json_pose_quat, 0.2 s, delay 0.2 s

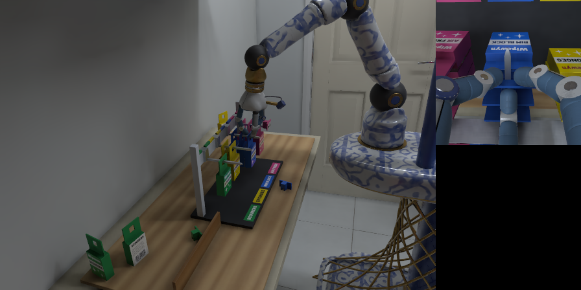R 473 227 208, 12 -3 -99, 51 86 3, 14, tips 0 -15 146, 13 7 146, -13 8 147. Base. Camera 143 1259 673, 37 -83 -42, -93 -37 -7
{"arm": {"position": [0.473, 0.227, 0.208], "rotation": [0.062, 0.262, 0.963, -0.001], "gripper": 0.014, "thumb": [0.000, -0.015, 0.146], "index": [0.013, 0.007, 0.146], "middle": [-0.013, 0.008, 0.147]}, "base": [0.000, 0.000, 0.000]}

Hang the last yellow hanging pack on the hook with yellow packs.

{"arm": {"position": [0.476, 0.222, 0.243], "rotation": [0.062, 0.283, 0.957, -0.002], "gripper": 0.021, "thumb": [0.000, -0.019, 0.146], "index": [0.016, 0.009, 0.146], "middle": [-0.016, 0.009, 0.147]}}
